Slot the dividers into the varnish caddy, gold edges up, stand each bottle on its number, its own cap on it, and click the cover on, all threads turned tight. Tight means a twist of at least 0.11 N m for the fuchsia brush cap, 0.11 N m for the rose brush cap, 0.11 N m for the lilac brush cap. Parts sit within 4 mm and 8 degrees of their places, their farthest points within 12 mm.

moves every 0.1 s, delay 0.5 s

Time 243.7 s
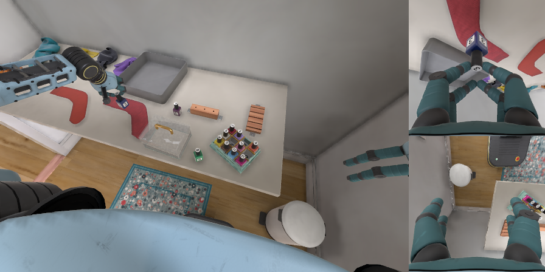C558 R593589277500600499403500523112t519434631i519566631m481566631r481434631e614554211 L402616379487586549403500475016t519515631i519484631m481493628r481508628e372550286

L582495474499505500500t500495498i500507498m500498501r500502501
L582495473500505499500t500496498i500506498m500496501r500504501e561485548
L582495473500506499500t500497499i500505498m500495501r500505501e568486546
L581495473500505499500t500498499i500504498m500495501e573486542
L580495474499505499500t500495499i500508497m500501500r500499500
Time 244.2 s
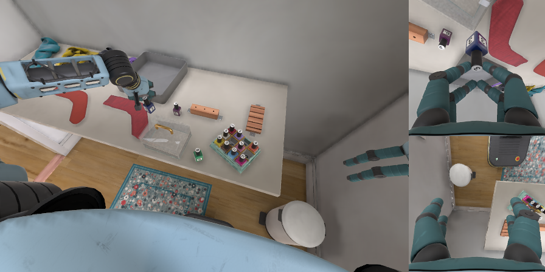C558 R593589277500600499403500523112t519434631i519566631m481566631r481434631e614554211 L435613369490586550402500481015t519516631i519484631m481493628r481508628e378547295

L581495474499505499500t500492497i500513495m500507497r500493497
L581495474499505499500t500488496i500518493m500513495r500487495
L581494474500505499500t500489496m500510496r500490496e592498519
L581494473500505499500t500490496i500516494m500505498r500495498e593499511
L580495473500506499500t500492497i500513495m500502499r500498499e594501503
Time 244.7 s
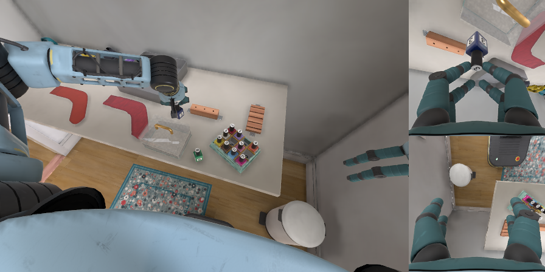C558 R592589277500600499403500523112t519434631i519566631m481566631r481434631e614554211 L468610359493586550401499487016t519516631i519483631m481489629r481512629e396543311

L580499473500506499500t500493498i500511496m500500501r500500501e597503494
L578504474500505499500t500495499i500510497m500499501r500501501
L568516477500505499500i500509498m500498501r500502501
L554526482501504499500t500495499i500507498m500498501r500502501
L534530488501504499500t500496499i500506498m500496501r500504501
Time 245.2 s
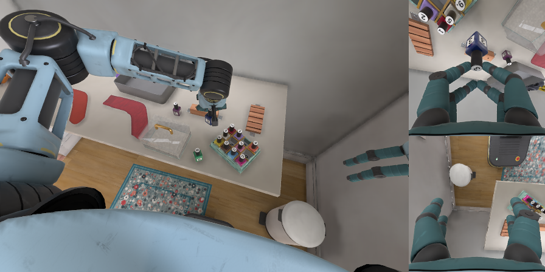C558 R592589277500600499403500523112t519434631i519566631m481566631r481434631e613554211 L501608349496587550400499493015t519515631i519484630m481494627r481506627e423542320

L517527494t500497499i500505498m500496501r500504501
L505519498t500498499i500504499m500496501r500504501
Li500503499m500496501r500504501
hold
Lt500496499i500506498m500501500r500499500
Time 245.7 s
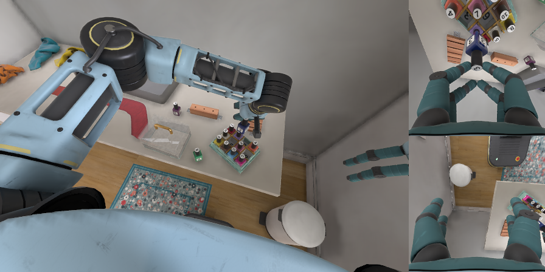C558 R592589277500600499403500523112t519434631i519566631m481566631r481434631e613554211 L531611340499587549400499500016t519516631i519484631m481492628r481508629e451545318

Lt500494498i500510496m500505498r500495498
Lt500493498i500512496m500507498r500493498
Li500511496m500505498r500495498
Lt500494498i500509497m500502499r500498499
Lt500495499i500507498m500498501r500502501
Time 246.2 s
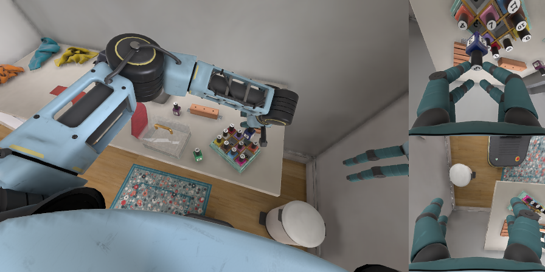C558 R592588277500600499403500523112t519434631i519566631m481566631r481434631e613554211 L536618338501587550400500502017t519516631i519483631m481487630r481514630e457549316

Lt500497499i500506499m500496502r500504502
Lt500498499i500504499m500495502r500505502
Li500504499m500495501r500505501
Li500503499m500496501r500504501
Li500504498m500498500r500502500
Lt500495499i500509497m500504499r500496499
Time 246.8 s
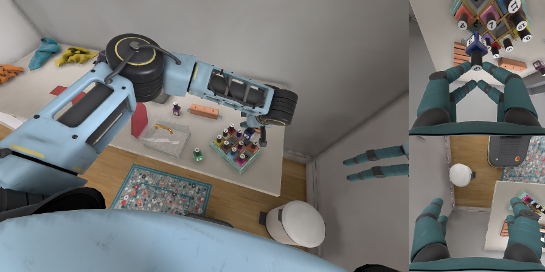C558 R592589277500600499403500523112t519434631i519566631m481566631r481434631e613554211 L536618338501587550400500502016t519516631i519484631m481492628r481508628e456549316

Lt500492497i500513495m500509497r500491497
Lt500491497i500515494m500510496r500490496
Li500513495m500506497r500494497
Lt500494498i500510496m500501500r500499500
L497502499t500496499i500507498m500497502r500503502
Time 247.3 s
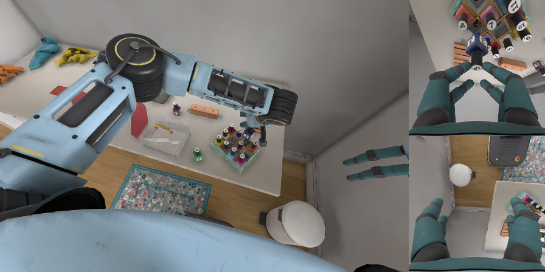C558 R592589277500600499403500523112t519434631i519566631m481566631r481434631e613554211 L536618338501587550400500502017t519516631i519483631m481486630r481514630e456549316

L497510500500501500500i500506498m500496502r500504502
L497520500t500497499m500496501r500504501
L497527500i500505498m500496501r500504501
L497530500t500498499i500504499m500496501r500504501
L497530500t500497499m500498500r500502500
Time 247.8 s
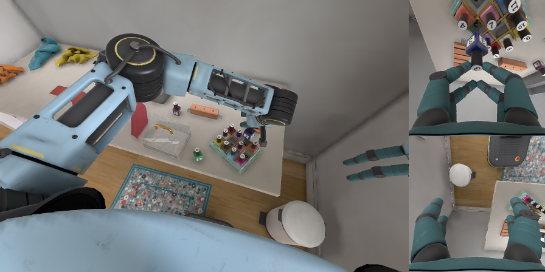C558 R592589277500600499403500523112t519434631i519566631m481566631r481434631e613554211 L536618338501587550400500502015t519516631i519484631m481493628r481507628e456549316

L497528499t500495498i500508497m500503499r500497499
L497527499t500492498i500512496m500507498r500493498e524515487
L497526499t500491497i500514495m500509497r500491497
L497522500i500515494m500507497r500493497
L497517499t500493498i500512496m500502499r500498499
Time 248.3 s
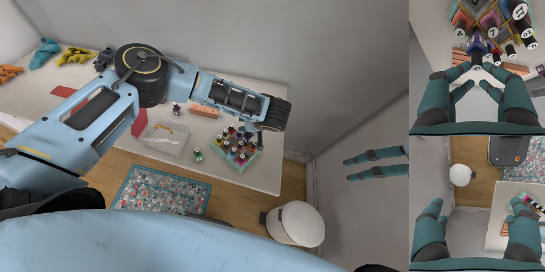C558 R592589277500600499403500523112t519434631i519566631m481566631r481434631e613554211 L536626339501587550400500503017t519516631i519483631m481488630r481513630e457553316

L497511499t500495499i500509497m500498501r500502501
Lt500496499i500507498m500496502r500504502
Lt500497499i500505498m500495502r500505502
Lt500497499m500495501r500505501
Lt500498499i500504499m500496501r500504501
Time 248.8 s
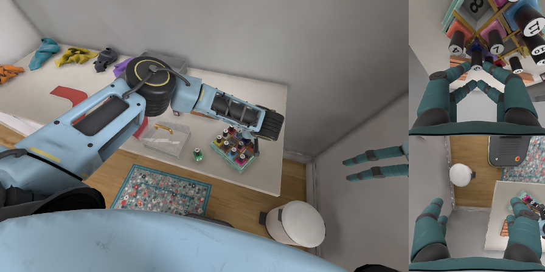C558 R592589277500600500403500523112t519434631i519566631m481566631r481434631e613554211 L536637339501587550400500503015t519515631i519484631m481494628r481507628e459558314

Li500503499m500497501r500503501
Lt500497499i500504499m500499500r500501500
Lt500495499i500508498m500503499r500497499
Lt500493498i500510497m500506498r500494498
Li500511496
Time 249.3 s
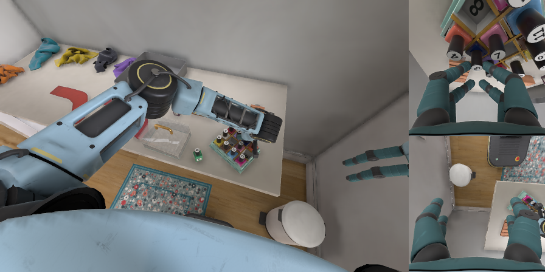C558 R592589277500600499403500523112t519434631i519566631m481566631r481434631e613554211 L536639339501587550400500503016t519516631i519483631m481489630r481512630e460560314

Lt500495498i500508497m500503499r500497499
L497502500t500499499i500503499m500498500r500502500
L497503500t500501500i500499500m500495501r500505501
Lt500503500i500496500m500493501r500507501
L497500499t500505500i500494500m500492501r500508501
L497493500t500512500i500488500m500487502r500513502
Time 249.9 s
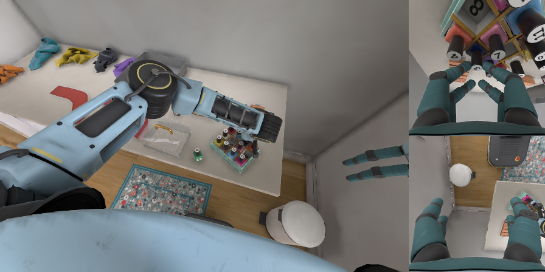C558 R592589277500600499403500523112t519434631i519566631m481566631r481434631e613554211 L536639339501587550400500503016t519516631i519484631m481491629r481509629e460560314

L496483501500501500500t500509500i500492500m500488501r500511501
L489472505500505500500t500505500i500495500m500491501r500509501
L479466510500510500500i500499500
L465470519500516500500m500497500
Re497510489 L452477528500520500500e457478513
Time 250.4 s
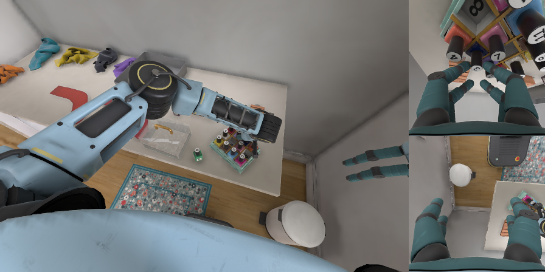C558 R592589277500600500403500523112t519434631i519566631m481566631r481434631e613554211 L536639339501587550400500503022t519519631i519480631m481486629r481515630e460560314

L442486534500522500500e449480510
Re497510490 L438493537500522500500e446485507
L437496537500522500500e445488501
L437498537500522500500e448491497
L436500537500523500500e453495494
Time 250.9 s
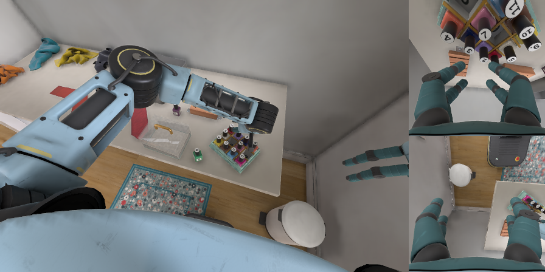C558 R592589277500600500403500523112t519434631i519566631m481566631r481434631e613554211 L531629341506587549401500512038t519527631i519473631m481474631r481526631e451554318

L437499538501523500500e457495491
L436500538501523500500e461497489
L437500538501523500500e468499489
L437500538501523500500e473502489
L438500538501523500500e478507490
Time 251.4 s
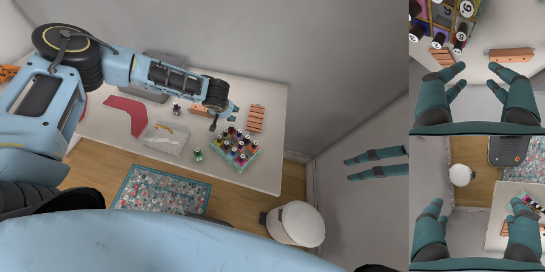C558 R592588277500600499403500523112t519434631i519566631m481566631r481434631e613554211 L509625355521587545409500541038t519527631i519473631m481473631r481526631e423547320

L438503538501524500500e485514493
L440508537500523500500e492518495
L447517532500522500500e502520500
L458524526501519499500
L473526517501514499500
